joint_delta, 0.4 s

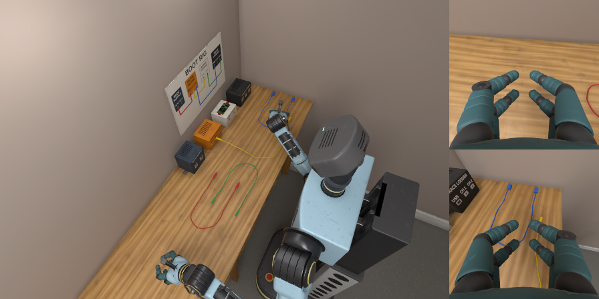R joints 0 -2 16 130 -46 -93 132, 384 -480 939, 19 -78 -60, -97 -23 -1, 16, tips 19 -16 131, 19 16 131, -19 16 131, -19 -16 131. L joints -18 33 26 133 34 -69 101, 472 396 953, 79 6 -62, 8 -100 0, 16, tips 19 16 131, 19 -16 131, -19 -16 131, -19 16 131. Torso joints 686. Base. Camera 103 440 1945, 35 -48 -80, -87 -49 -8

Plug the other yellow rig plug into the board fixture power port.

R535529613413525508528501t500500500i500500500m500500500r500500500 L501501500500500498501499t500500500i500500500m500499500r500501500 B500500500
